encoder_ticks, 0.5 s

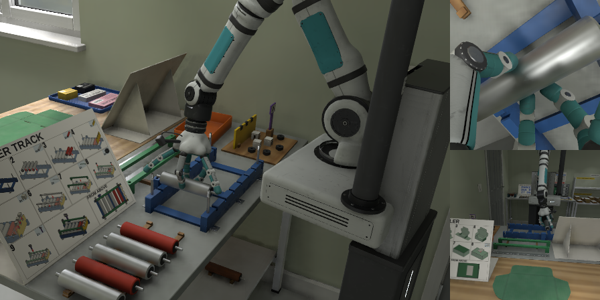R joints -9 25 127 27 31 65, 452 119 98, -5 23 -97, 17 -96 -23, 34, tips 0 -25 146, 113 -37 128, 13 22 145, -12 22 145, -113 -36 129. Torso joints 692. Base. Camera -289 1046 756, 51 -75 -42, -81 -58 7
1949,2330,3497,2350,2402,2792,34,0,-25,146,113,-37,128,13,22,145,-12,22,145,-113,-36,129,692,0,0,2048

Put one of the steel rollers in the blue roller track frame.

1949,2349,3497,2363,2381,2777,20,0,5,126,114,-38,127,2,-1,131,-3,-1,131,-113,-36,129,692,0,0,2048
